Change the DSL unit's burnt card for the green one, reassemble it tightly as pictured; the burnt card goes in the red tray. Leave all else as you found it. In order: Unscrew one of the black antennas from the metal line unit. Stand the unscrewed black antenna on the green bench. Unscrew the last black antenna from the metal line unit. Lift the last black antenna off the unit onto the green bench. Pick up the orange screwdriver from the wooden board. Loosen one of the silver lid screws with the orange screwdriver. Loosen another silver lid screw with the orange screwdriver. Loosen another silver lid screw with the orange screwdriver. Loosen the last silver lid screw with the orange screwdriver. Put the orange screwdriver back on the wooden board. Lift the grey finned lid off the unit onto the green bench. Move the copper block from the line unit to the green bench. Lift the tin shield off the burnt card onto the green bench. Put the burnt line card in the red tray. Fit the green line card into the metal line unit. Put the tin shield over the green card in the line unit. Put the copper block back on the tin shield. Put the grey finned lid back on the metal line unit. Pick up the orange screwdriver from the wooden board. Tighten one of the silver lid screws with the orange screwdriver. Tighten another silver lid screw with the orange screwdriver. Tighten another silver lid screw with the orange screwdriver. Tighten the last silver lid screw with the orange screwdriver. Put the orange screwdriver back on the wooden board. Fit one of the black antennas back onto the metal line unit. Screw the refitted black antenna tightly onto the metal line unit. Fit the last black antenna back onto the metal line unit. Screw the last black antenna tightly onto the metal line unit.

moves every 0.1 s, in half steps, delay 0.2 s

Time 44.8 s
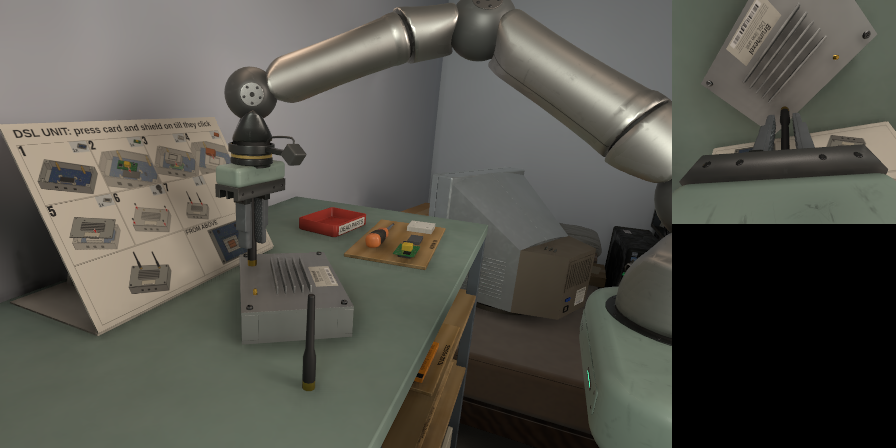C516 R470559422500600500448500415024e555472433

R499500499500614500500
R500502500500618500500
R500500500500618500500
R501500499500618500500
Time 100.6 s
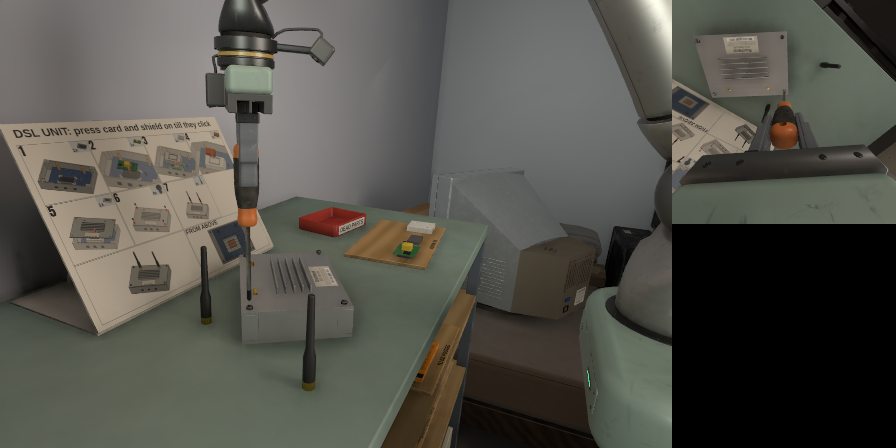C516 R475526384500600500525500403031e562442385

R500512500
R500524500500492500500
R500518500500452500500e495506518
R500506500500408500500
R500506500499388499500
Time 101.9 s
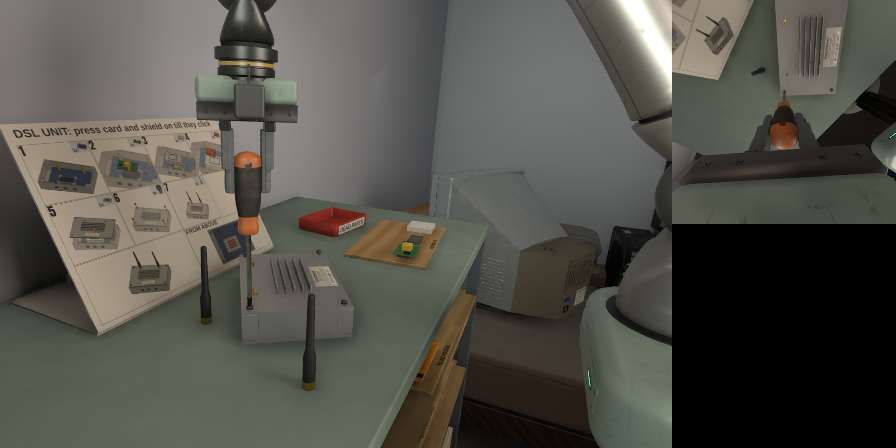C516 R476529383500600500597500525031e562444395

R500506503501384501500
R500506503501384501500
R500506503500384500500e497516538
R500506503500384500500
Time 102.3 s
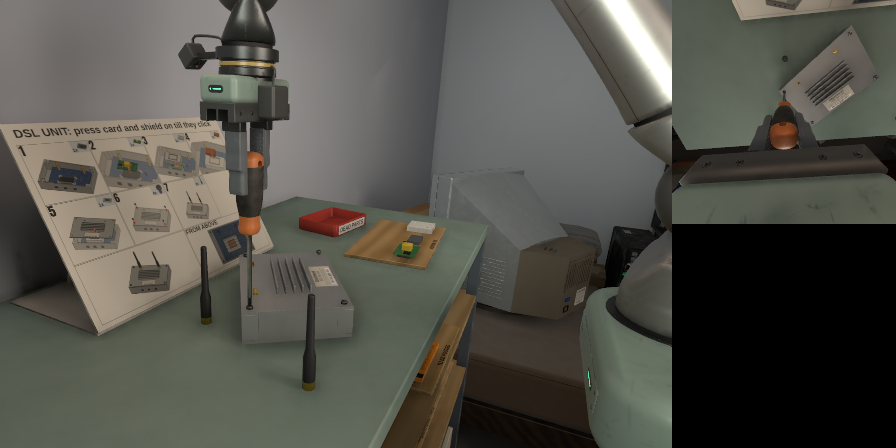C516 R476529384500600500533500595031e561447401

R500506503499384501500
R499506501499384501500e494522538
R499506501500382500500
R499506501500384500500
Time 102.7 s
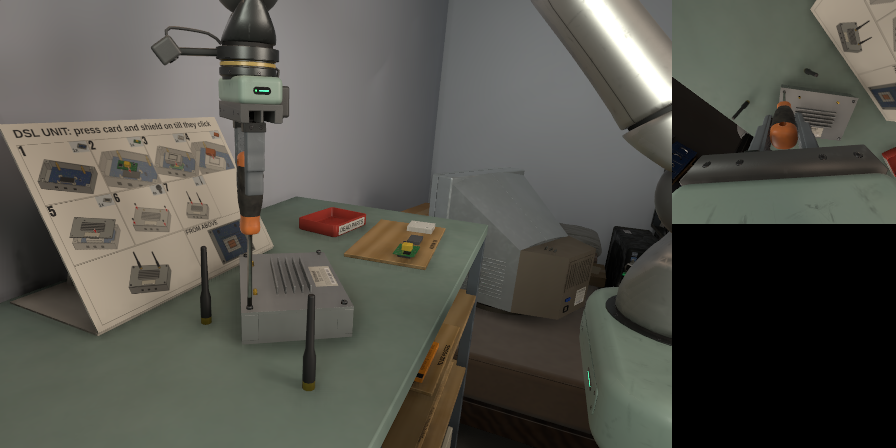C516 R476529384500600500448500586031e561450409

R499506501499384501500e491530541
R499506501497384500500
R497506503497384500500
R499504501499384501500e489534538
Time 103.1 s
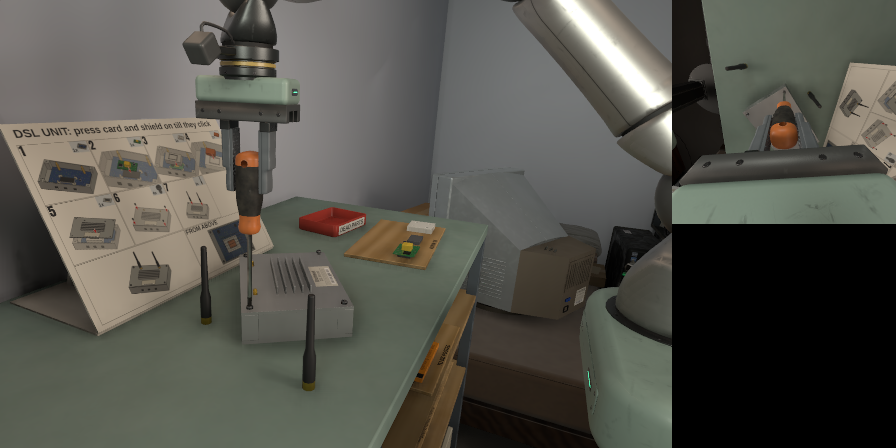C516 R476529384500600501403500525031e559455416

R500500500499398501500
R499492501497466500500
R500484500500542500500
R501488499500590500500e510472475
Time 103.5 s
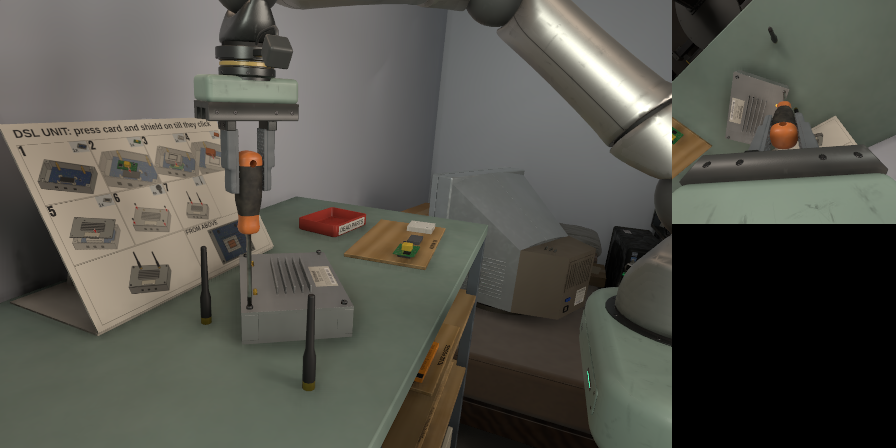C516 R476529384500600500423500436031e557462424

R501496499500610500500e510472472
R500500500500616500500
R501498499500616500500
R501498499500616500500
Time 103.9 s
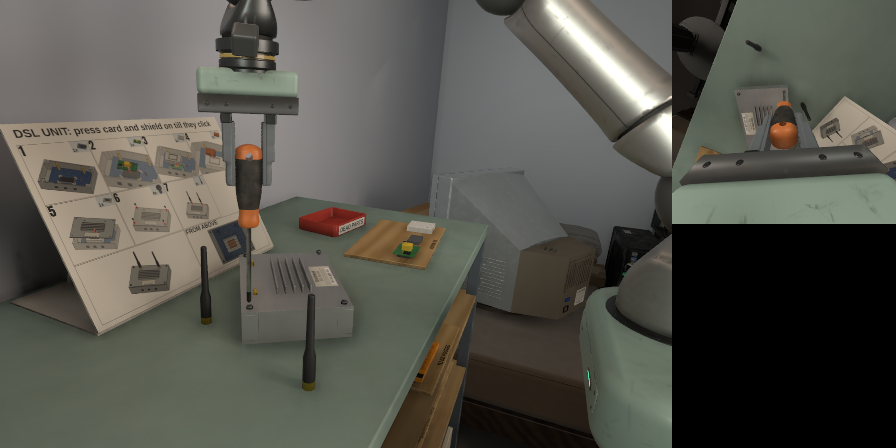C516 R476527384500600500401500486031e559457419

R500500500500618500500e506480468
R499500499500618500500
R500500500500616500500
R501500499500616500500
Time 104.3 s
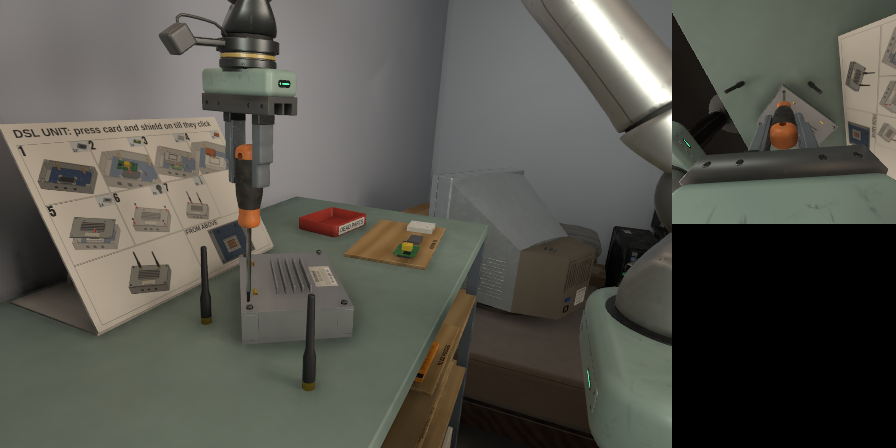C516 R476527384500600500427500569031e561451411

R500500500500618500500
R499500499500618500500e501488472
R499500499500616500500
R500500500500616500500
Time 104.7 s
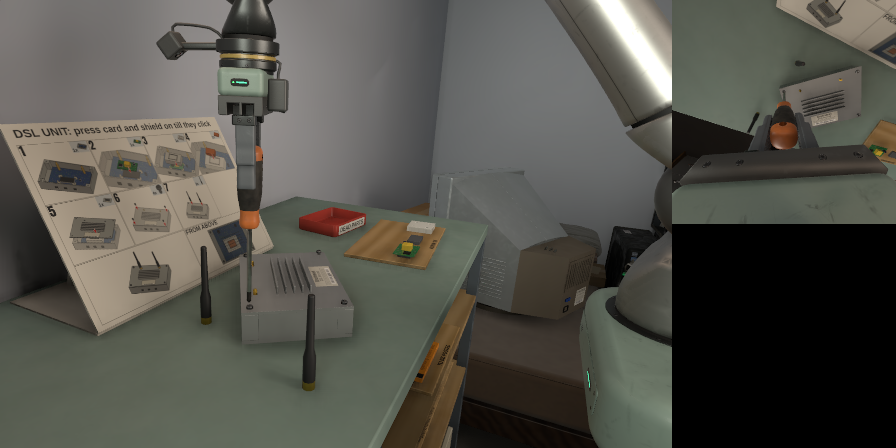C516 R476527384500600500497500600031e562447403

R500500500500618500500
R499500501500618500500
R499500501500618500500e501494480
R500500500500616500500
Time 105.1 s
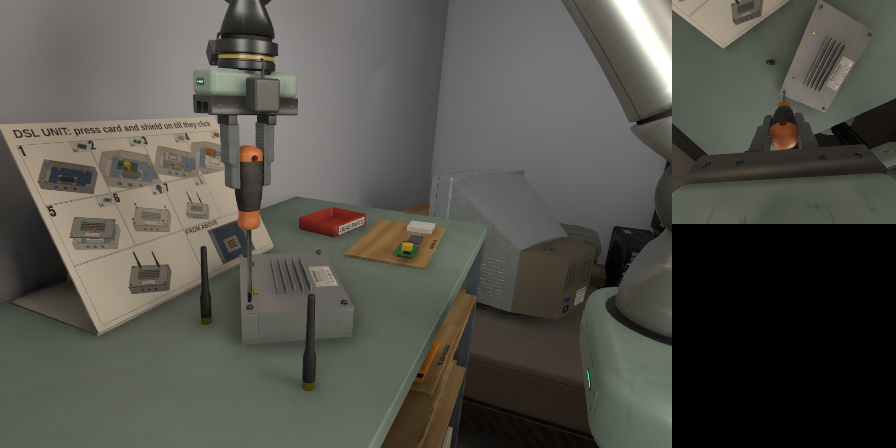C516 R476527384500600500576500565031e562445396

R499498501501616501500
R499498499501618501500
R500500500500610500500
R501500501500568500500
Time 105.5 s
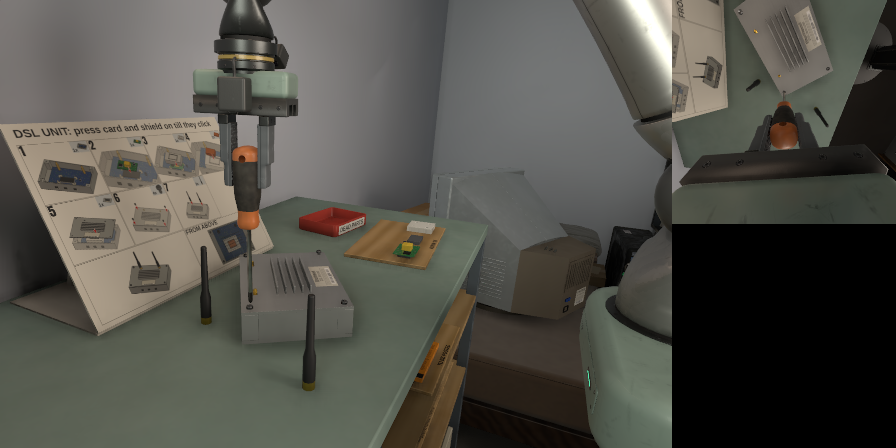C516 R476527384500600500598500481031e562443391

hold
R500500500500504500500
hold
hold
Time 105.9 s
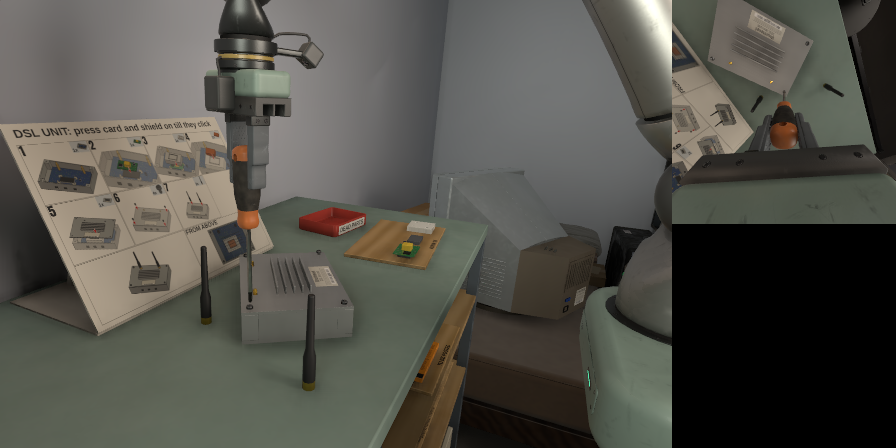C516 R476527384500600500567500426031e562443387

R500508500
R500516500
R500514500
hold
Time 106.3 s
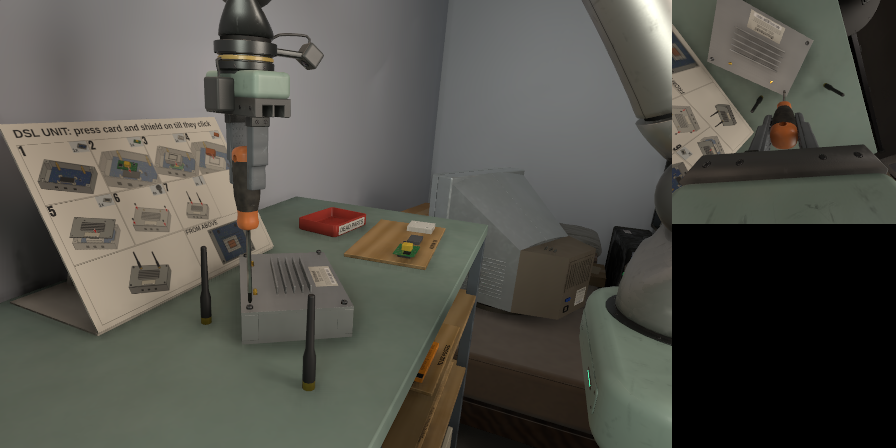C516 R475528384500600500567500425031e562443388

hold
R500506500500452500500e499506517
R500506500500402500500
R500506500500386500500
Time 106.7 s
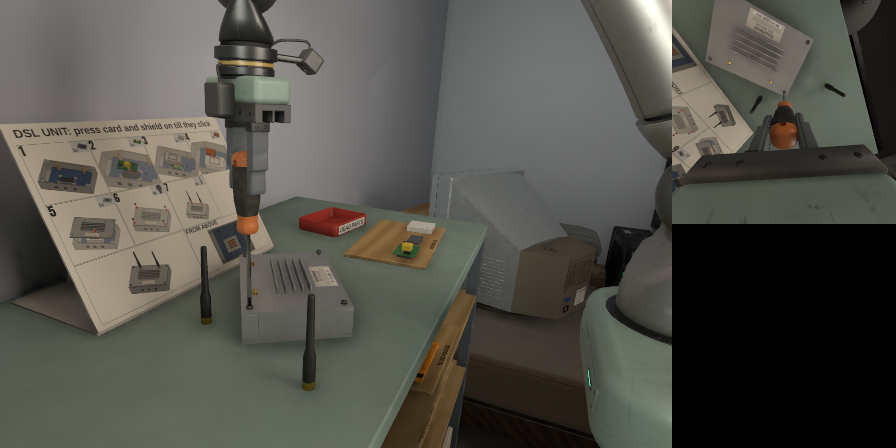C516 R475529384500600500567500425031e562443388

R500506500500386500500
R500506500500384500500
R500506500500384500500e497508532
R500506500500384500500
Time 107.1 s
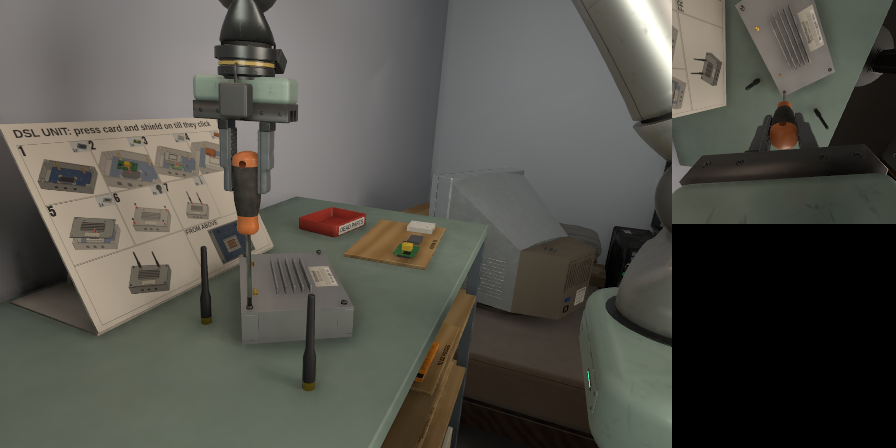C516 R476529384500600500600500495031e562444393

R501506501500384500500
R501506501500384500500
R500506503500384500500e499512534
R500506503500384500500
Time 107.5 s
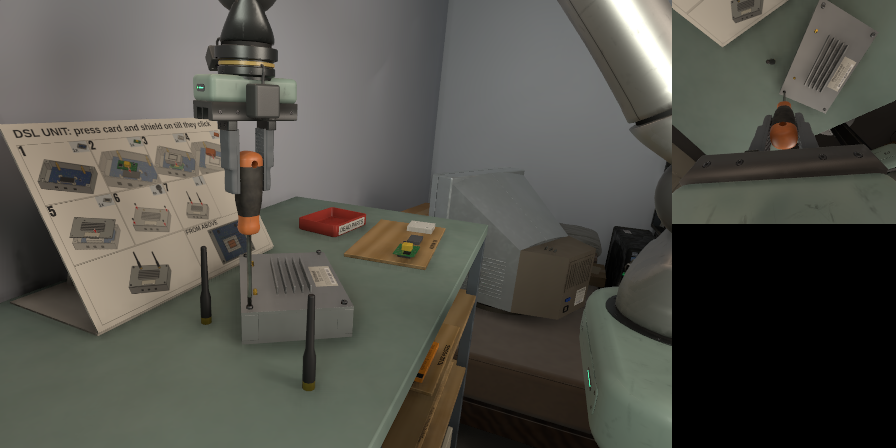C516 R476529384500600500568500573031e562446399

R500506503500384500500
R499506501501384501500e496518537
R499506501500384500500
R498506504499384501500
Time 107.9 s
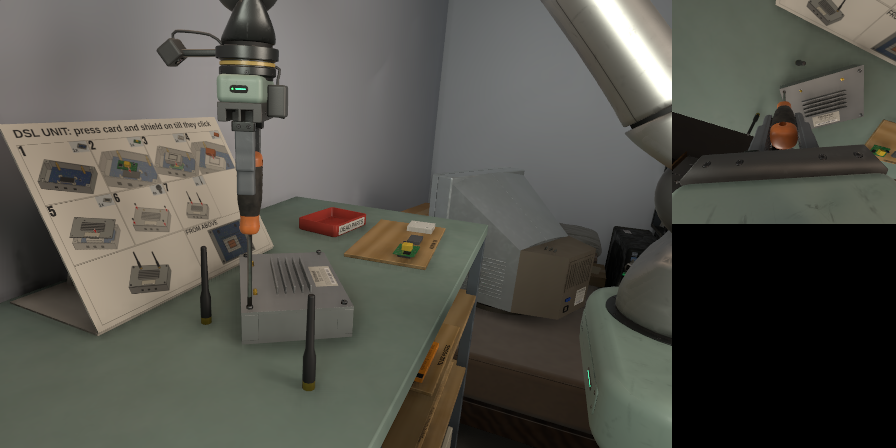C516 R476529384500600500488500599031e561448405

R500506503499384501500
R499506501500386500500e493528539
R499506501500384500500
R497506503499384501500
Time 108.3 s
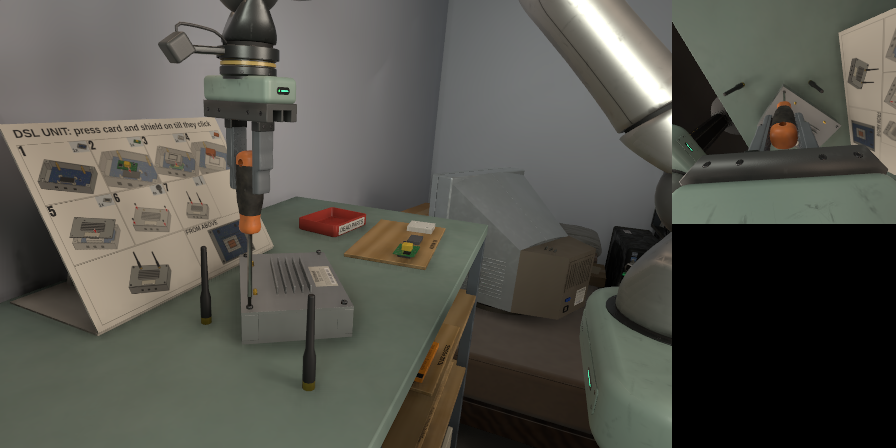C516 R476529384500600500422500563031e560452413

R499504501499384501500e490534539
R497504500500384500500
R499500501500398500500
R499492501499466501500
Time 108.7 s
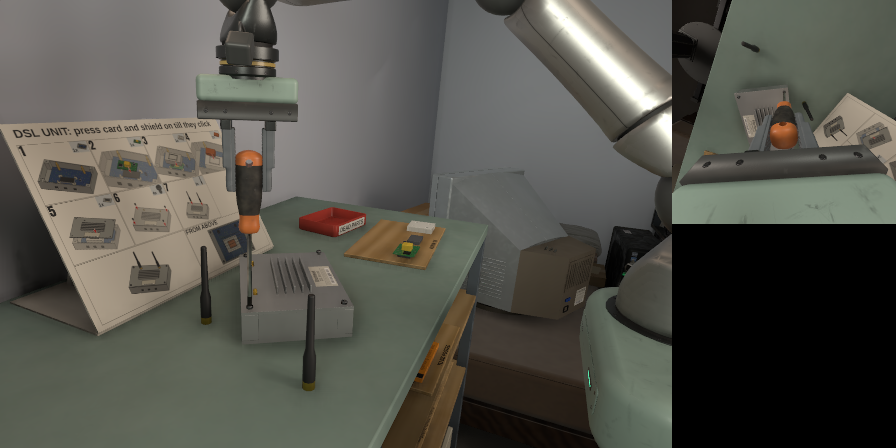C516 R476529384500600500402500481031e558459421

R500484500499542501500
R501486499500590500500e509474478
R501494499500610500500
R500500500500616500500
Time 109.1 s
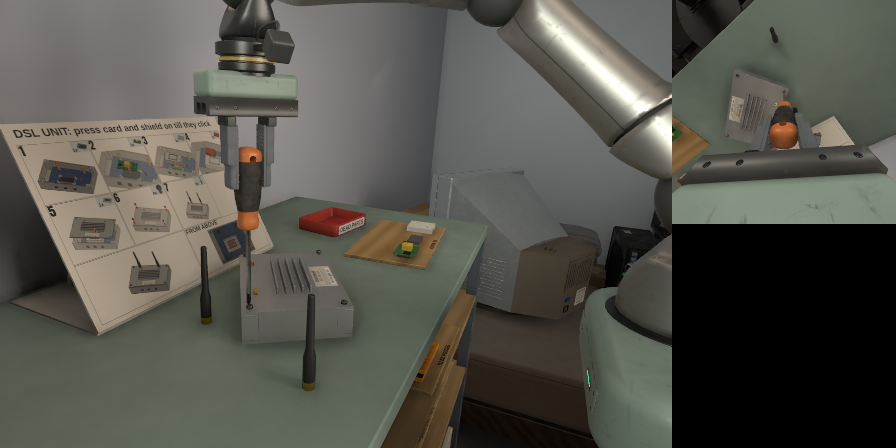C516 R476527384500600500415500447031e558460422

R501500499500616500500
R501500499500616500500e507476466
R500500500500618500500
R500500500500618500500
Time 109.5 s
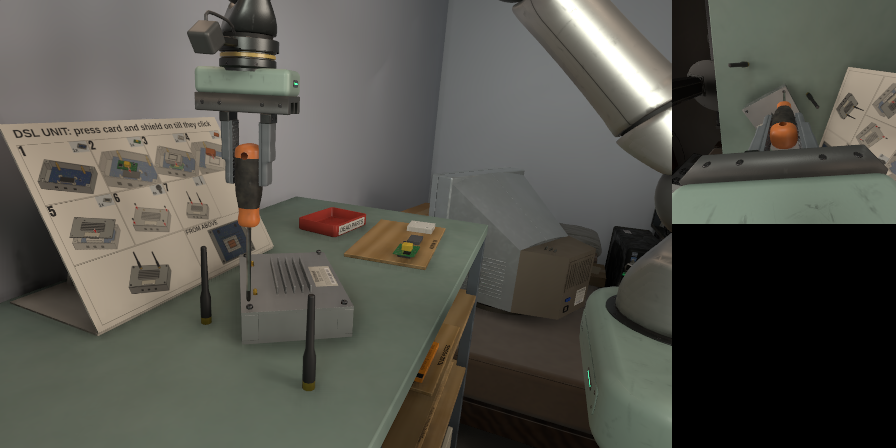C516 R476527384500600500402500520031e560453415

R499498499500616500500
R500498497500616500500e504484469
R499500499500618500500
R500500500500618500500
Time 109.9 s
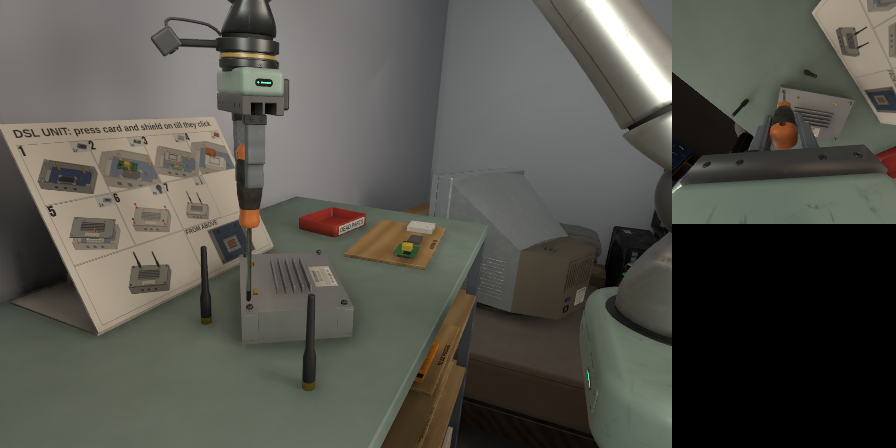C516 R476527384500600500464500593031e561449407

R499500499500616500500
R499500499500616500500
R500500500500618500500e502492476
R500498500500618500500
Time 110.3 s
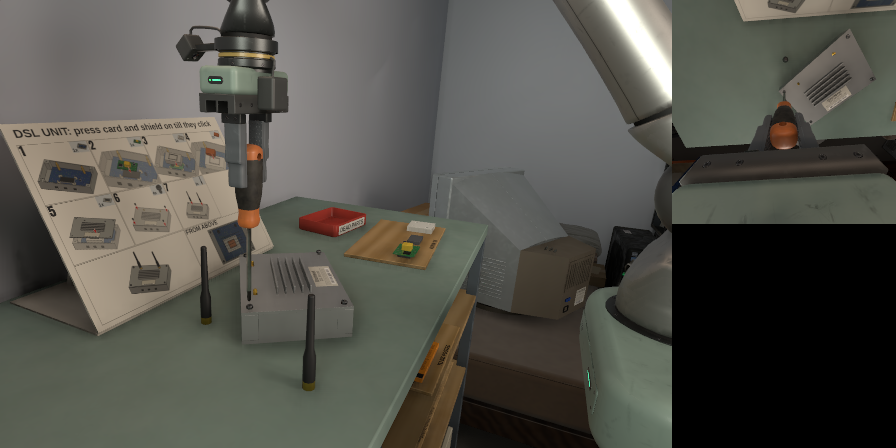C516 R476527384500600500541500591031e562446400

R499500501500618500500
R497500500501618501500
R499500501501616501500
R500500500500616500500e502496482
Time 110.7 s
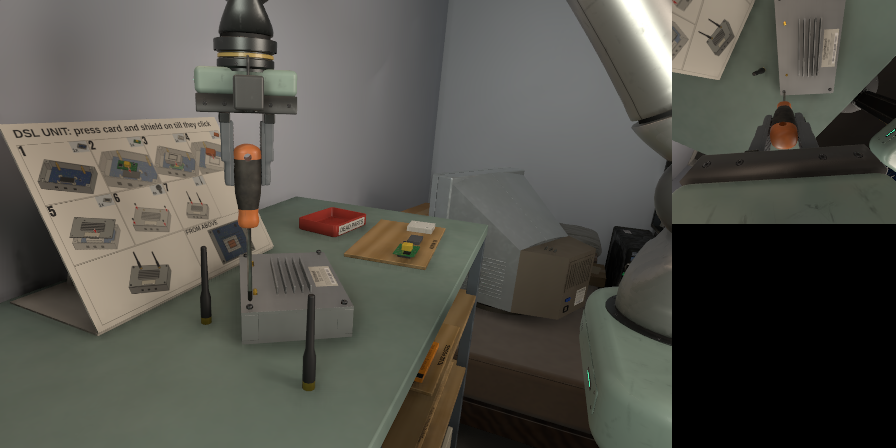C516 R476527384501600500599499514031e562444394

R501500501500610500500
R500500503500568500500
R500500500500522500500
hold
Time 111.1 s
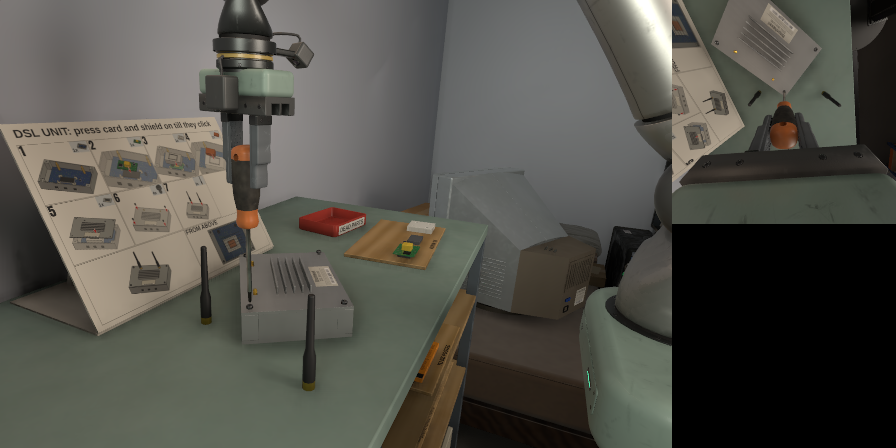C516 R475527384500600500574500433031e562443389

R500500500500500500500
hold
R500508500
R501516499500492500500
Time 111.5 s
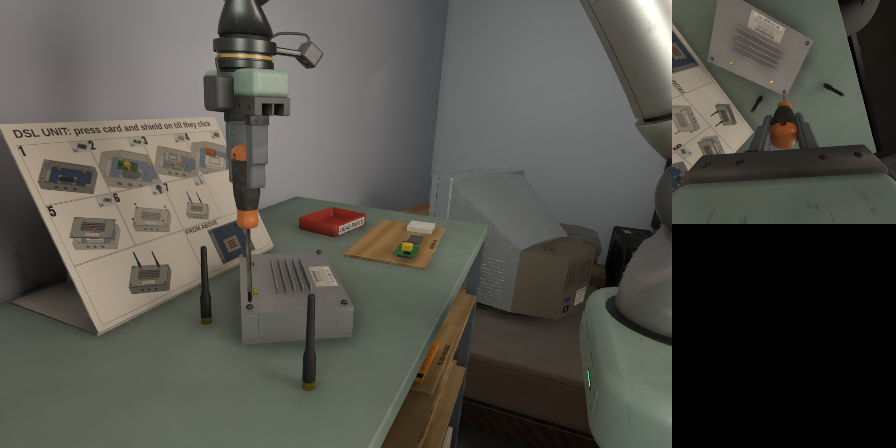C516 R475527384500600500567500426031e562443388

R500514500500452500500
R500506500500408500500
R500506500500390500500
R500506500500386500500e500506530
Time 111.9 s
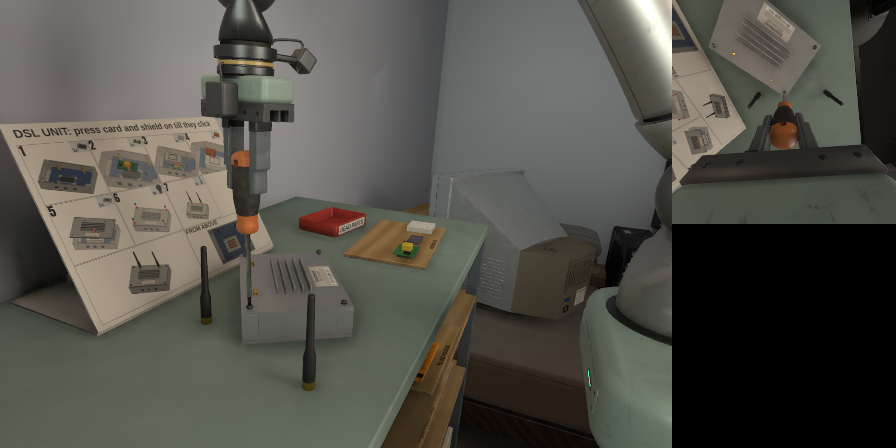C516 R475529384500600500583500445031e562443389

R500506500500384500500
R501506501500384500500
R501506501500384500500
R501506501500384500500e497512532
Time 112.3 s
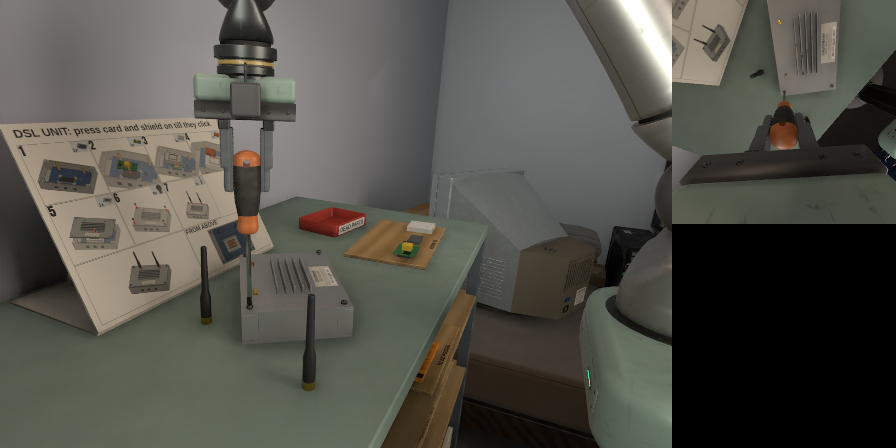C516 R476529384500600500596500527031e562444395

R501506501500384500500
R501506501500384500500
R500506503500386500500e496514534
R500506503500386500500
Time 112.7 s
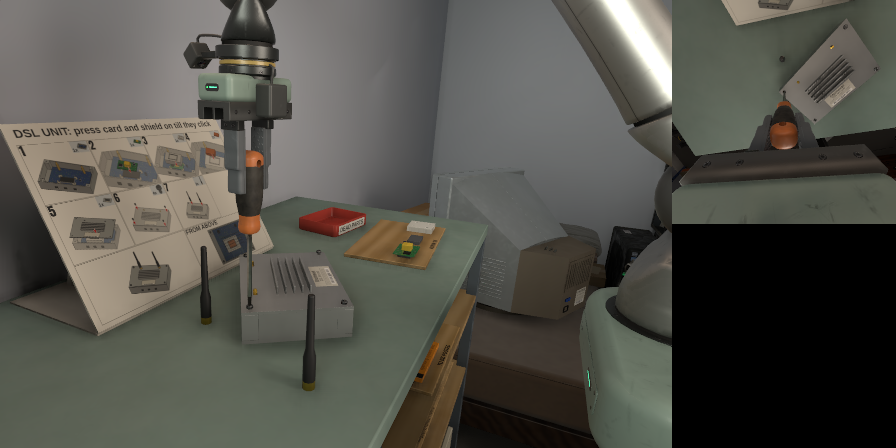C516 R476529384500600500541500591031e562446401

R500506503500384500500
R499506501501384501500e494522538
R499506501500384500500
R498506504499384501500
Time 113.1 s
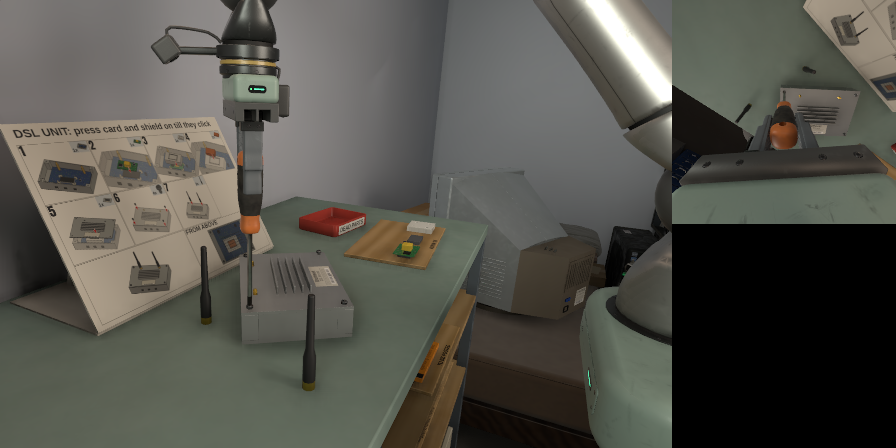C516 R476529384500600500456500590031e561449407

R500506503499384501500
R499506501500384500500e490530539
R497506500500384500500
R497506503499386499500
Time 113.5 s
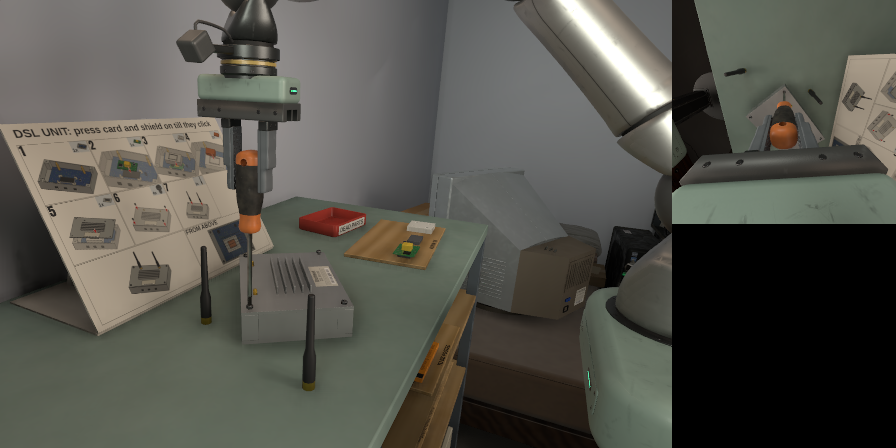C516 R476529384500600500403500524031e560454415

R499504501499386501500e489536538
R499500501499398501500
R499492501499466501500
R500484500500542500500
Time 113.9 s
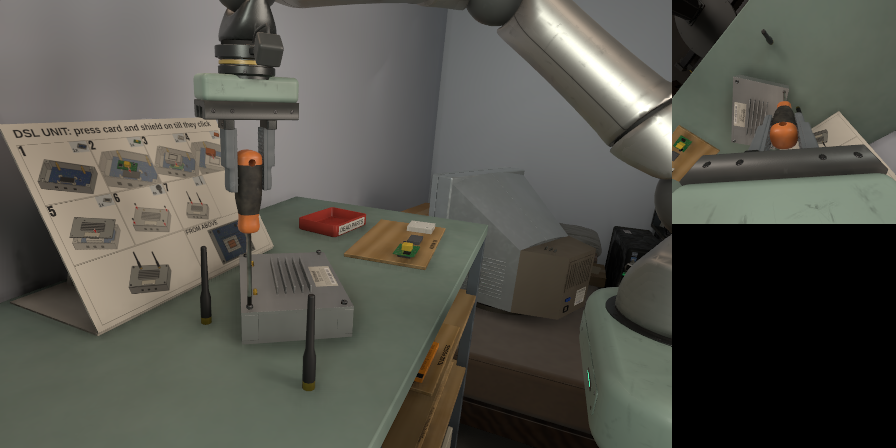C516 R476528384500600501413501451031e557461423

R501486499500590500500
R501496499500610500500e511470471
R500500500500616500500
R501500499500616500500
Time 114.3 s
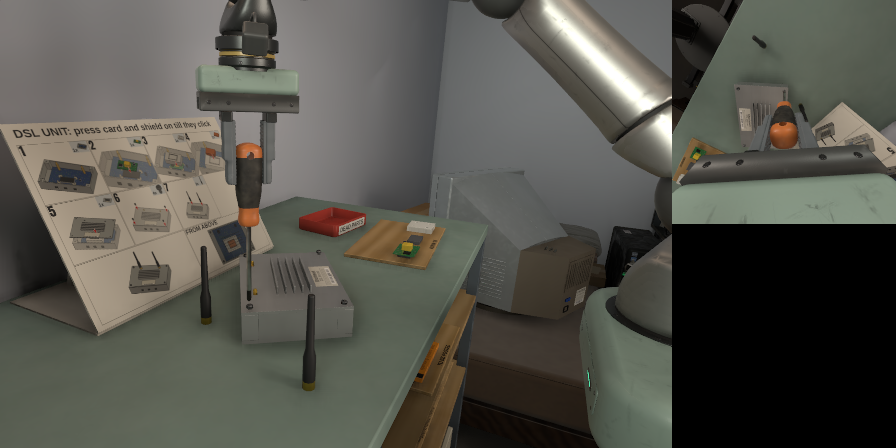C516 R476526384500600500406500465031e558459421

R501498499500616500500
R501498499500616500500e507478469
R500500500500618500500
R500500500500618500500
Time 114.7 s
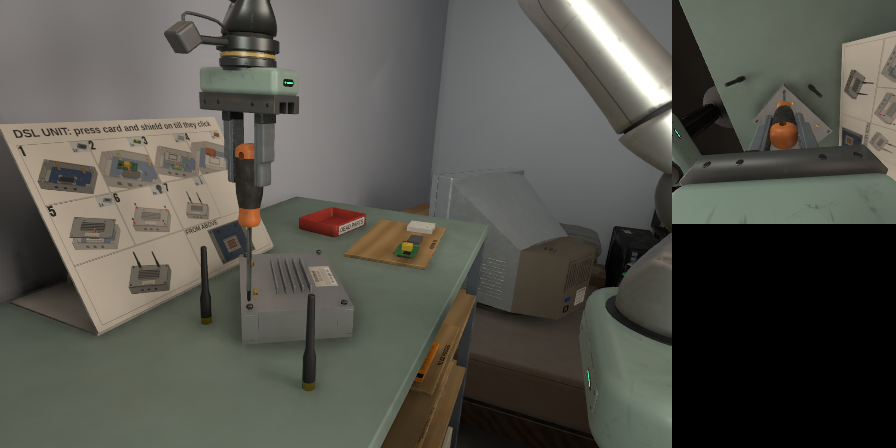C516 R476526384500600500420500560031e560452413

R500498497500616500500
R499500499500616500500e501486469
R499500499500618500500
R499500499500618500500
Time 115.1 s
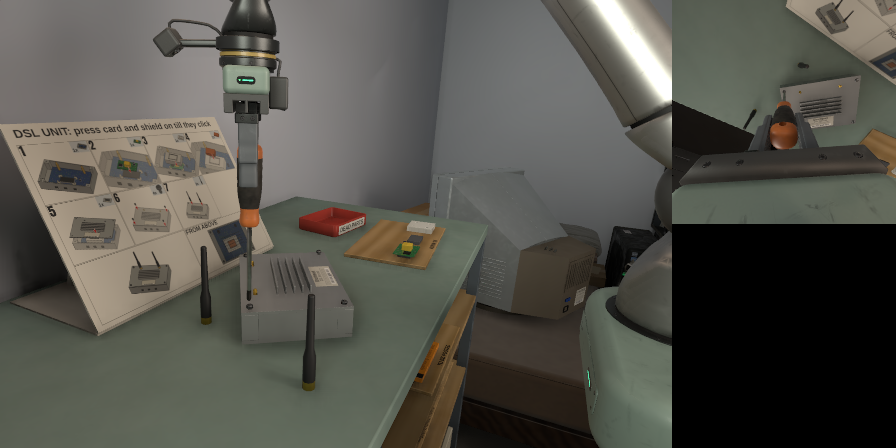C516 R476526384500600500497500600031e562448405

R499500499500616500500
R499500501500618500500e501492475
R499500501500618500500
R500500500500616500500
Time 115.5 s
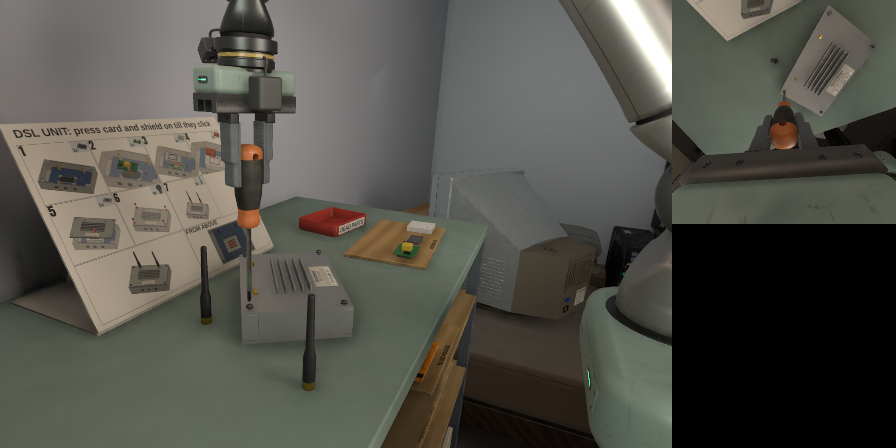C516 R476527384500600500576500565031e562445398

R499500499500616500500
R499500501501618501500e501496477
R499498501501618501500
R501500501500608500500
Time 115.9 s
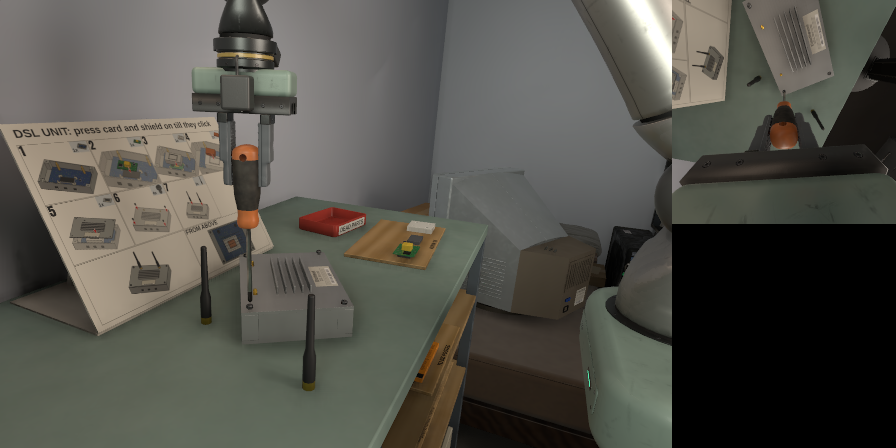C516 R475527384500600500598500480031e562444393

R500500500500568500500
R499500501500524500500
hold
hold
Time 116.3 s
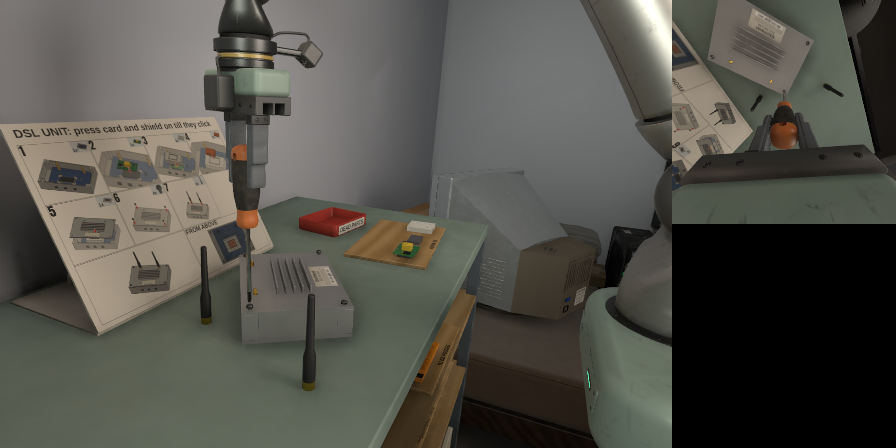C516 R475527384500600500567500426031e562443388

R501508499
R501516499500492500500
R500514500500452500500
R500506500500408500500
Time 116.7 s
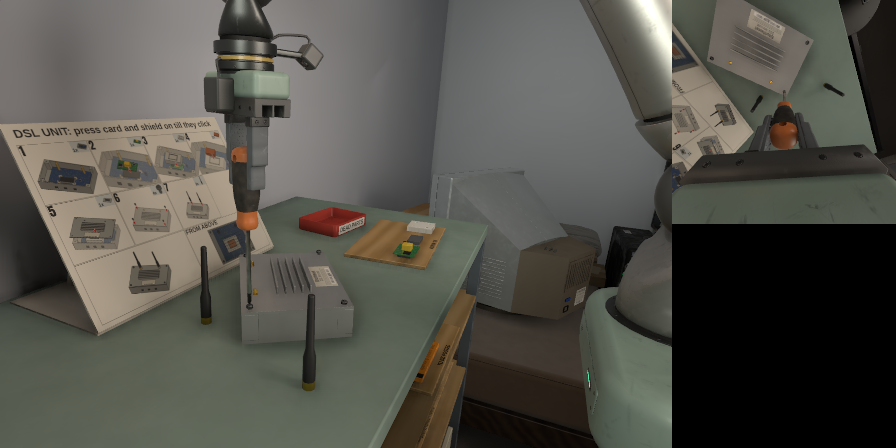C516 R475527384500600500567500426031e562443388

R500506500500390500500e497506530
R500506500500386500500
R500506500500384500500
R500506500500384500500
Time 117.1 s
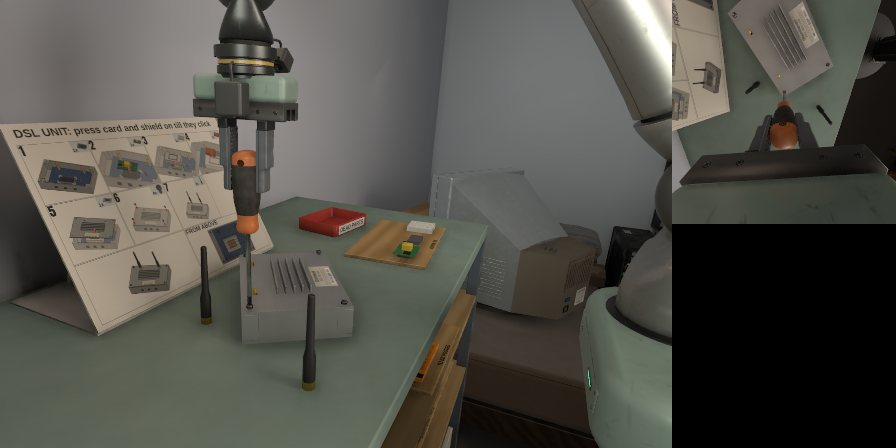C516 R476528384500600500599500484031e562444392

R501506501500384500500
R501506501500384500500e499510534
R501506501500384500500
R500506503500384500500
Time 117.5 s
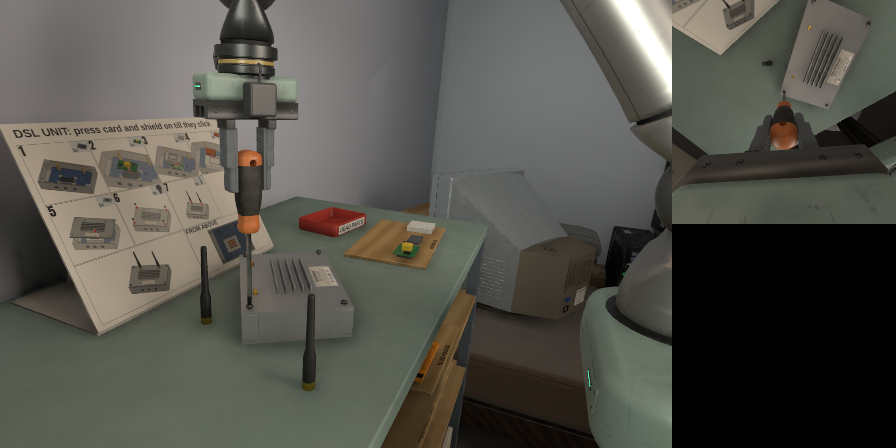C516 R476528384500600500582500557031e562445397

R500506503500384500500
R500506503500386500500e496518537
R500506503500386500500
R500506503500384500500
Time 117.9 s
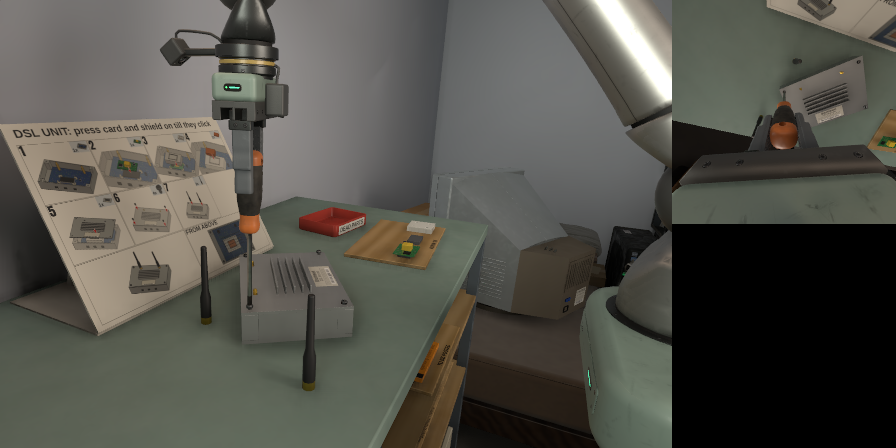C516 R476528384500600500509500600031e561447404

R499506501500384500500e494522538
R499506501500384500500
R500506503499384501500
R500506503499384501500e494530541
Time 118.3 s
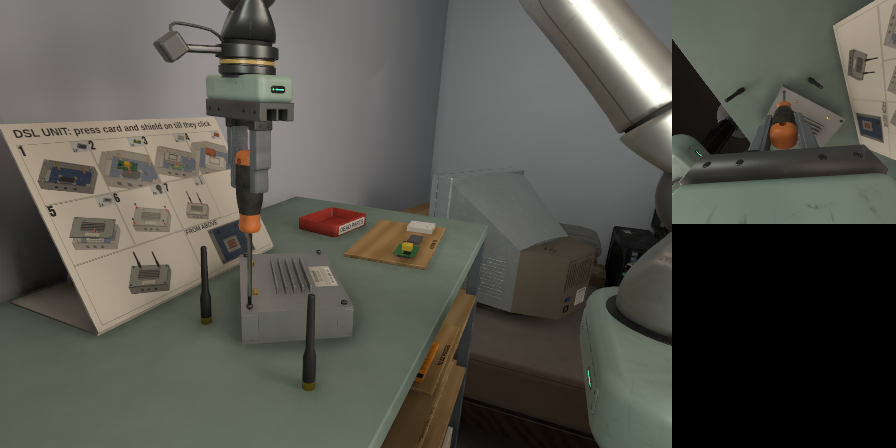C516 R476528384501600500422500563031e560452412

R499506501500384500500
R497506503500386500500
R499504501500386500500e487536536
R499500501499398499500
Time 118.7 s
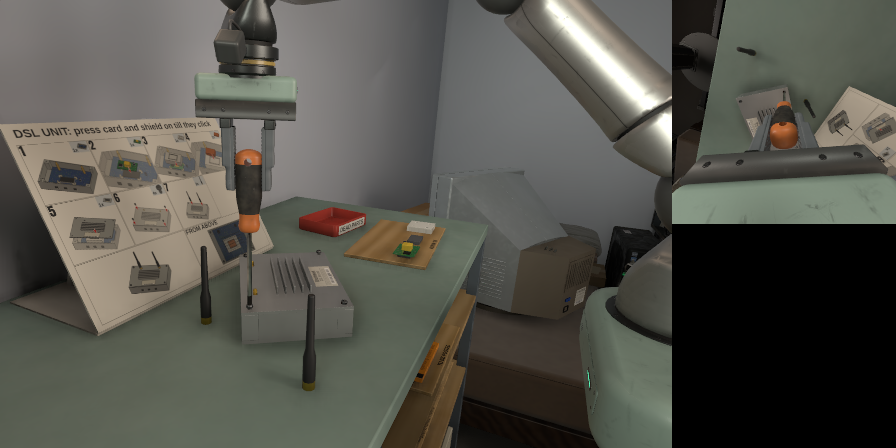C516 R476528384500600501402500481031e558457419

R499492501499466499500
R501484501499542501500
R501486499501588501500
R501496499500610500500e511470471
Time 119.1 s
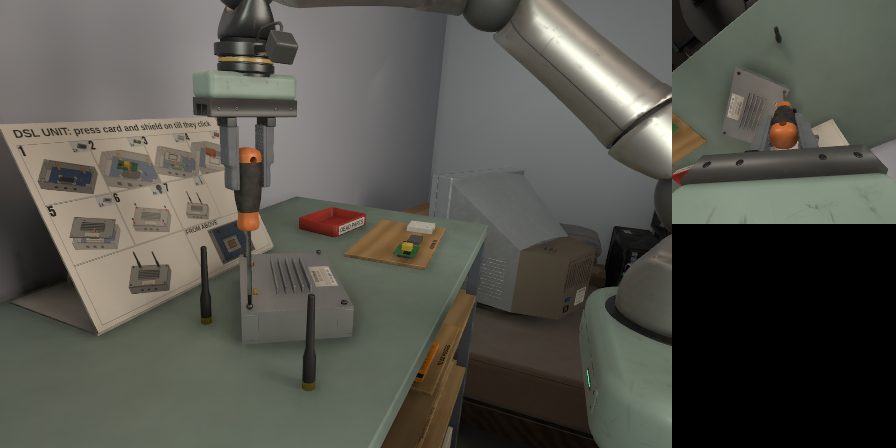C516 R476527384500600500419500441031e556463424

R500500497500616500500
R501500501500616500500
R501498499500616500500
R501500499500618500500e508478468
